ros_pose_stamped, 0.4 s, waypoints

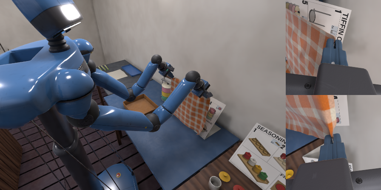R 757 -46 1199, 62 16 -77, 74 19 64, 3. L 675 272 1198, 62 16 -77, 74 19 64, 2. Base. Camera 197 -673 1749, 20 80 -57, 96 -28 -6
right_pose: {position: {x: 0.7568, y: -0.0459, z: 1.1994}, orientation: {x: 0.575, y: 0.743, z: 0.271, w: 0.210}}
right_gripper: {position: 0.0030}
left_pose: {position: {x: 0.6754, y: 0.2722, z: 1.1977}, orientation: {x: 0.577, y: 0.741, z: 0.271, w: 0.209}}
left_gripper: {position: 0.0017}
base: {forward: 0.0000, left: 0.0000, turn_left: 0.000}

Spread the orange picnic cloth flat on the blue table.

right_pose: {position: {x: 0.7472, y: -0.0486, z: 1.1919}, orientation: {x: 0.575, y: 0.743, z: 0.271, w: 0.210}}
right_gripper: {position: 0.0051}
left_pose: {position: {x: 0.6658, y: 0.2705, z: 1.1911}, orientation: {x: 0.577, y: 0.741, z: 0.272, w: 0.209}}
left_gripper: {position: 0.0000}
base: {forward: -0.0002, left: -0.0002, turn_left: 0.000}
